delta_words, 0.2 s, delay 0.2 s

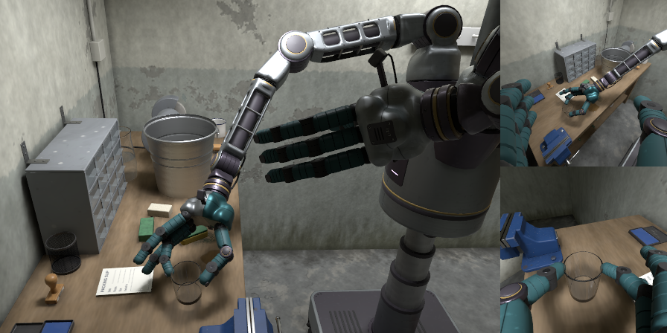R -138 742 800, -23 46 -86, -97 -1 26, 72, tips 0 -52 232, 37 124 232, 0 48 234, -37 124 232. L 127 313 720, -70 43 56, 63 2 77, 202, tips 0 120 232, 37 -117 234, 0 -117 234, -37 -117 234. Camera 841, 2 47 88, 100 -4 0

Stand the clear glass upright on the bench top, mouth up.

R down 8 away 1 tipnear 6 tipleft 1 close 14t500511498i500500500m500486497r500500500 L right 0 tipaway 0
